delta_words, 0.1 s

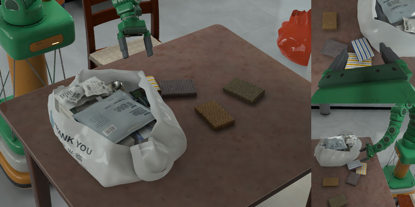R -34 1060 1593, 23 68 -70, -84 -22 -50, 94. Camera 1232, 2 63 78, 100 -3 0

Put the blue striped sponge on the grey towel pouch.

R right 2 down 34 away 5 tipnear 1 cw 14 tipright 5
